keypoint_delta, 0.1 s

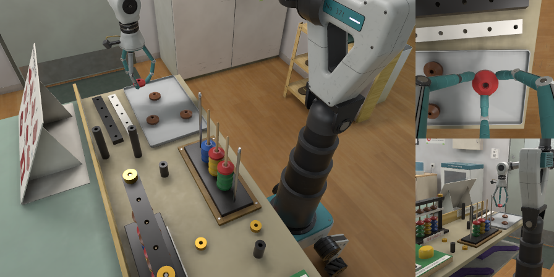R -252 667 946, -1 100 0, 9 0 100, 40, tips 0 -26 199, 23 14 199, -23 13 199. Base. Camera 765, 0 71 70, 100 0 0

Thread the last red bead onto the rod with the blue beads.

R540461452502500514499500484t500513497i483490495m516491495 B500500500
